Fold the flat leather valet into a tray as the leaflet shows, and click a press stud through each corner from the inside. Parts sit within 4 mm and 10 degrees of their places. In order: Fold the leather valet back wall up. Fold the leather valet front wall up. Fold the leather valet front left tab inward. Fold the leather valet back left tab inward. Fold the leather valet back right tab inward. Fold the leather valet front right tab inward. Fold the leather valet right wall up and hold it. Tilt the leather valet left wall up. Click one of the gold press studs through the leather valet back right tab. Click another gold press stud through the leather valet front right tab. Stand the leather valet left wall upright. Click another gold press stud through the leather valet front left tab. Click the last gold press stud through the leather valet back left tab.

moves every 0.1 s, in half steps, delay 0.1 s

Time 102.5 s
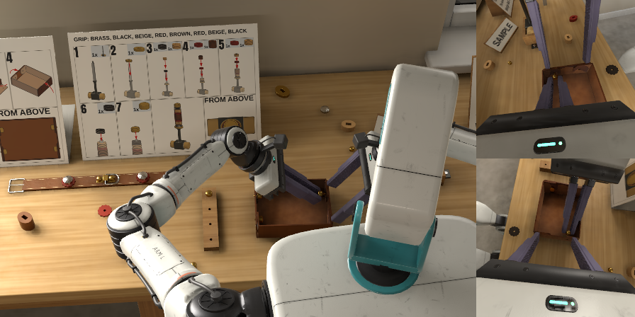C550 R547840502449586499497500600084e648781467 L540845510571571502503500400013e451786447

L507500501
L504502501
hold
hold
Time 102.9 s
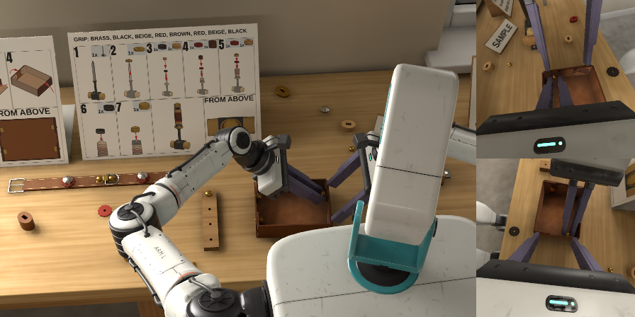C550 R547840502449586499497500600084e648781467 L541845510571571502503500400013e451786448

hold
R500518500 L502500501
L506500502
R497518500 L509500502
L512500502
R494518501 L514500501
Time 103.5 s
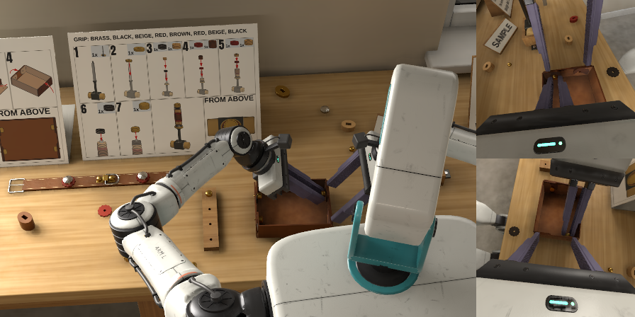C550 R547840502449586499497500600084e647781468 L541845510570571502503500400013e452786448

R493518499 L519498502
R492518501 L522498502
R490518500 L522498502
R493518499 L514498501
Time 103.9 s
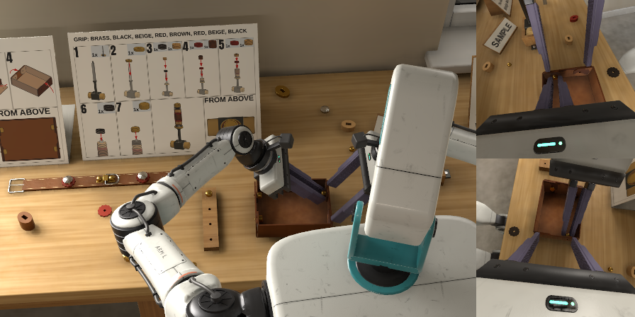C550 R547840502450587499498500600084e647781468 L541845510569572502503500400013e452786448

R496518499e496500502 L507500501
R498518499e499498502 L503500500
R501518498 L497500500
R503518500
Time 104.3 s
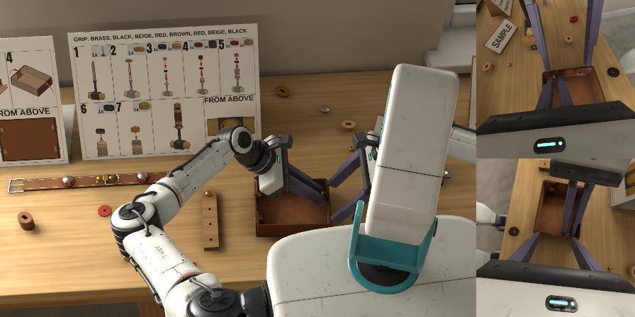C550 R547840502449586499498500600084e648780468 L541845510570571502502500400013e452786448

L497500500
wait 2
L500500500500500500510
L500500500500500500506
hold
L498498499
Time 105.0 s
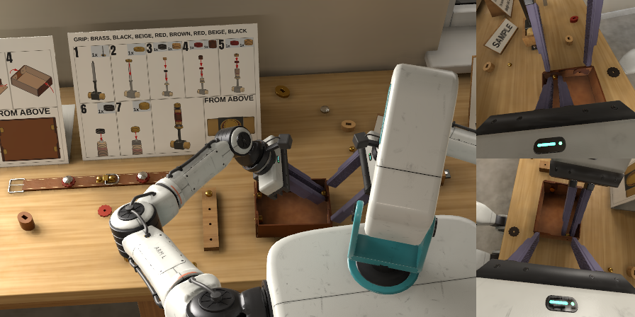C550 R547840502449586499497500600084e648780468 L541845510570571502503500400022e452786448

L484486498
L464470497
L445456492502504504506e461468485
L436450490505508509500e458454485
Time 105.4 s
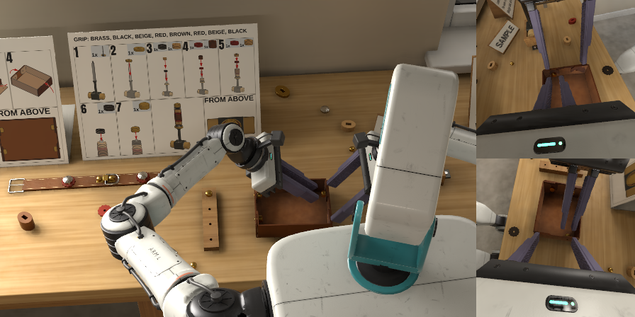C550 R547840502449586499497500600084e648780468 L534839509570572502502501400019e446782445

L434464493514516527500
L433482498524528547500
L432490502528534558500
L432494505531534560500
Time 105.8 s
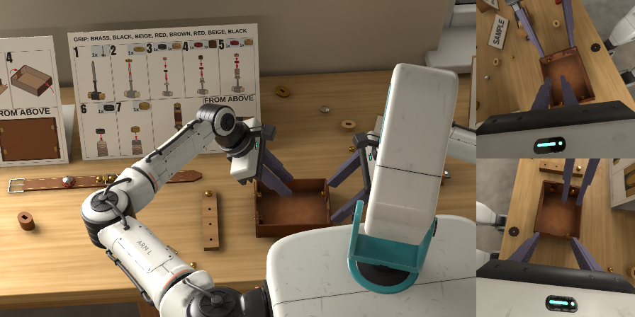C550 R547840502449586499497499600084e648780468 L519833508545589505481515403025e442770446

L431492507533534562500
L430492508531534560500
L429500510531532560500e503458505
L426508510531532560500e503464502
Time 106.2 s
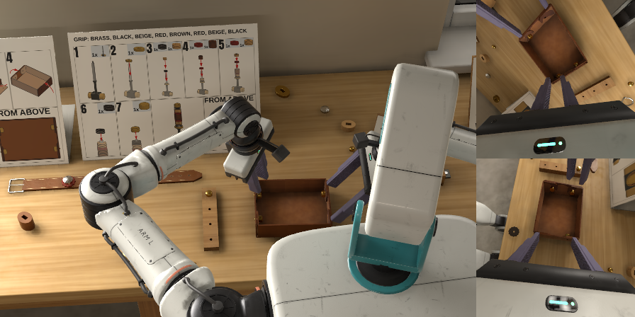C550 R547840502449586499497499600084e648780468 L503832509504597524448522418025e442759447

L424514509530534559500
L426518510530534559500
L431516509529530554500
L444514509525526545500
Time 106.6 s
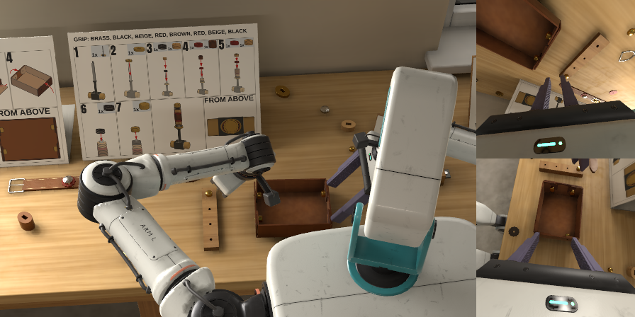C550 R547840502449586499497499600084e648781468 L487835511473583549422510439025e441757446

L458510508518518535500
L472508503511512524500
L486506502506506512500
hold
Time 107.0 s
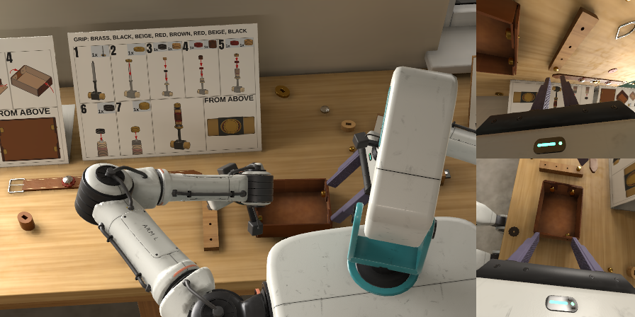C550 R547840502449586499497499600084e648781468 L480836512463571560415500448025e441758446

L499502502500500500500
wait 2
L493514509
L488526516
L489532514
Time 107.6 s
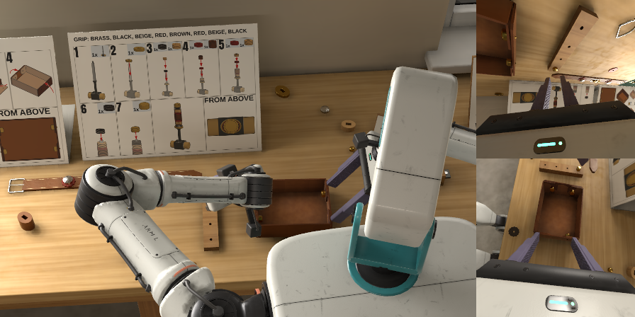C550 R547840502449586499497499600084e648781468 L479839513463571560415500448025e441759446

L495530509
L498522506
L499514502500500500475
hold
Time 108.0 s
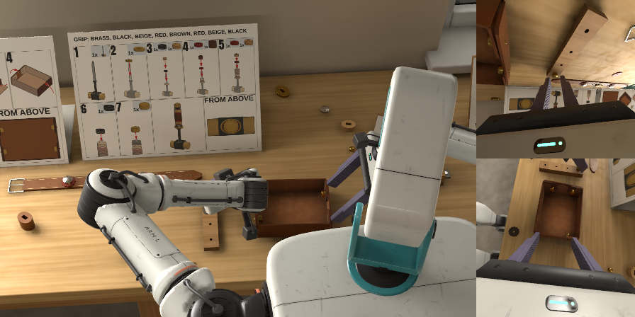C550 R547840502449586499497499600084e648781468 L478844515463571560415500448025e442762447

hold
hold
hold
hold
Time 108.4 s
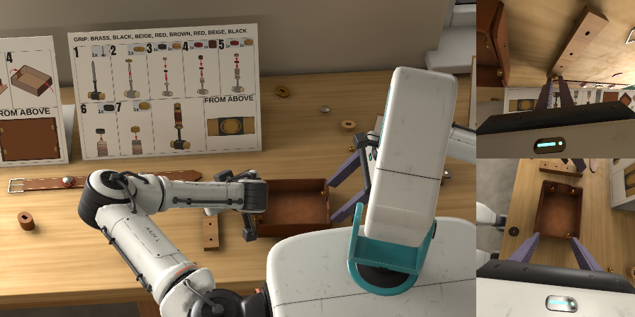C550 R547840502449586499497499600084e648781468 L478844515463571560415500448013e442762447

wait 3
L500498503
L502492501
L503478500497498498500
L508466496495496493500
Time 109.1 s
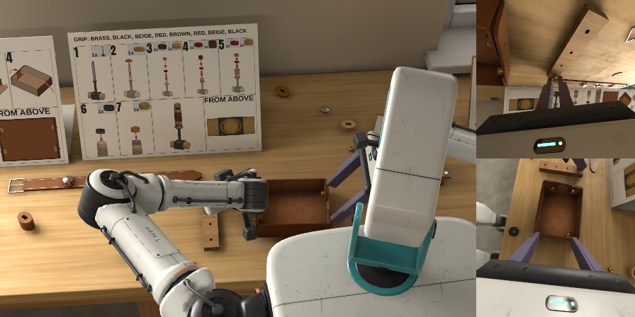C550 R547840502449586499497499600084e648781468 L478843515463571560415500448013e441761447

L523470490487488477500
L539478483480478461500
L551484477473472450500
L561488474468468444500
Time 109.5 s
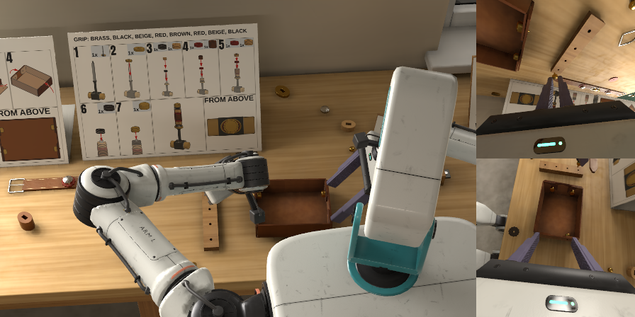C550 R547840502449586499497499600084e648781468 L484836512473584547423511437013e439757445

L565488473468466441500
Re497504500 L568486472469466440500e489508488
L571490472469468440500e486514489
L572496473468468441500
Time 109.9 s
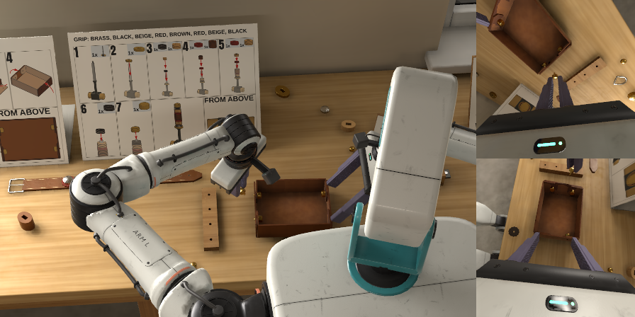C550 R547840502449586499497499600084e648781468 L499833505507597521451522416013e437759443

L575504473468468441500
L578510472469466440500
L580512474469466440500
L578510475469468442500
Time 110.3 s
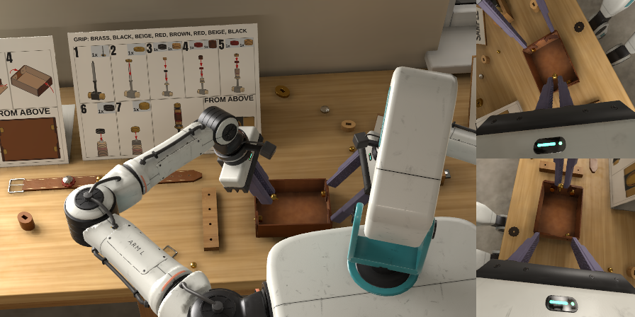C550 R547840502449586499497499600084e648781468 L516834499547588504483514402013e435771439

L575514480476476456500
L568518485485484470500e507536495
L557520489494492485500
L541518494498498496500
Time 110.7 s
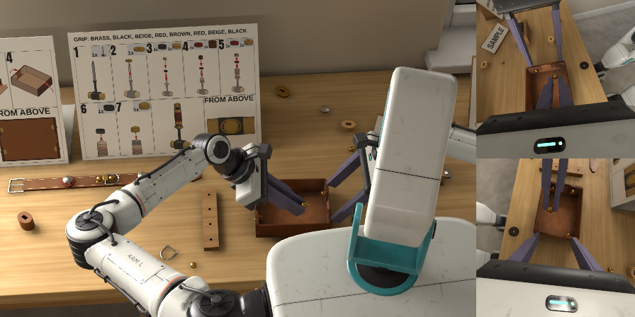C550 R547840502449586499497499600084e648781468 L532837495570571501502500400013e436779438

L520510498
L506504499
L500502500
hold
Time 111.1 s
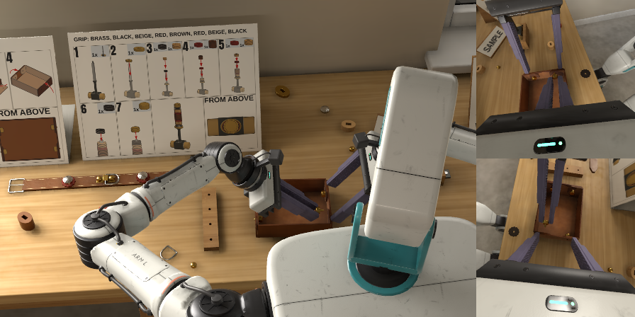C550 R547840502449586499497499600084e648781468 L536838494571571501502500400013e437780439

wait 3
L502520501
L503538502
L506534502
L509522502
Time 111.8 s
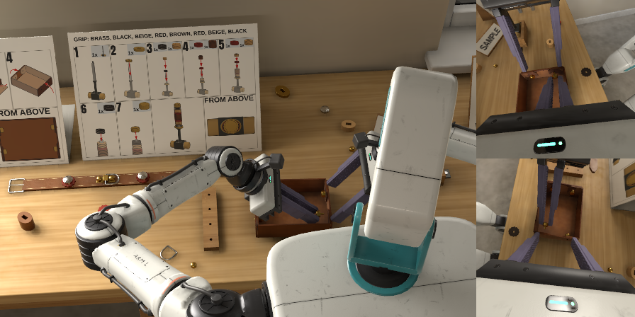C550 R547840502449586499497499600084e648781468 L537843494571571501502500400013e439783439

L509512502502500501500
L508504503
L509500502
L509500502
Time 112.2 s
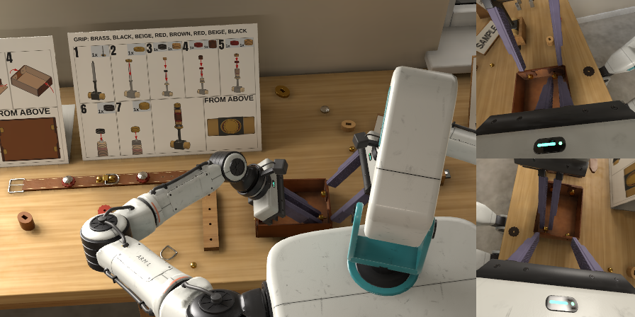C550 R547840502449586499497499600084e648781468 L539845494571571501502500400013e440784440

L509500502
L509500502
L506502502
hold
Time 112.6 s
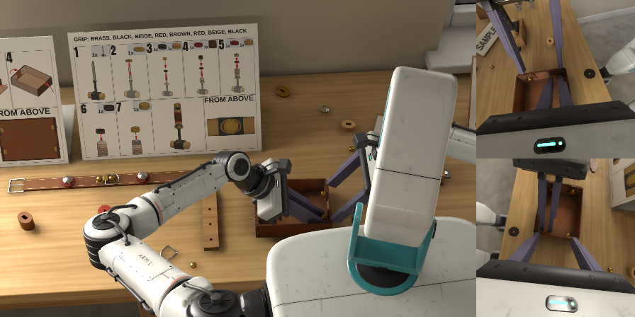C550 R547840502449586499497499600084e648781468 L541845494571571501502500400013e441784441

hold
R501518498 L504500501
L507500501
R498518499 L512500502
L513500503
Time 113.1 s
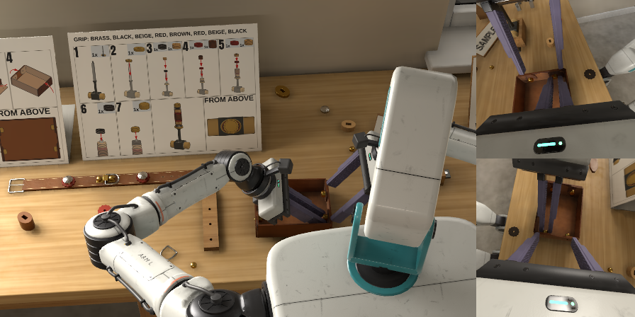C550 R547840502449586499497499600084e648781468 L541845494570571502502500400013e441784441

R496518499 L516500502
R493518499 L519498502
L522498502e508496509
R491518498 L523498503
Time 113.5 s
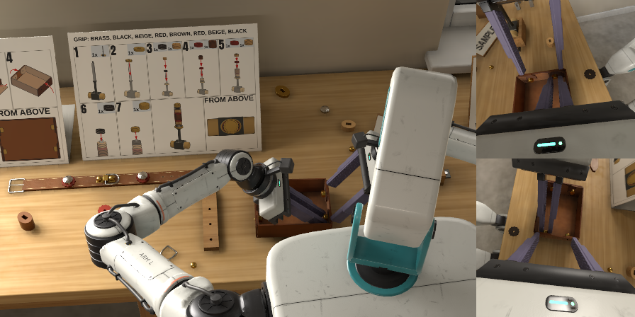C550 R547840502450586499497500600084e647781468 L541845494569572501502500400013e442783442

R494518498 L516500502
R497518498 L509500502
R500518497 L503500500
R501518498 L499500502
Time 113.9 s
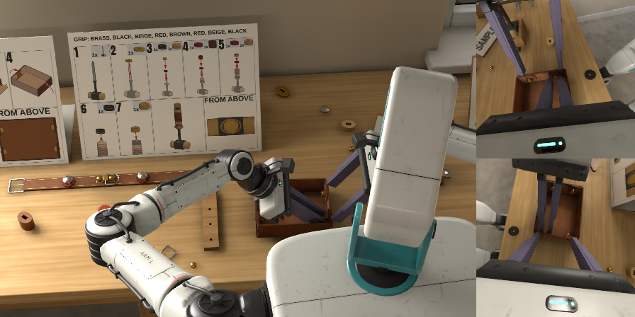C550 R547840502449586499497499600084e647781468 L541845494570571501502500400013e441783442

L497500500
R504518498
hold
hold
L499500502500500500510
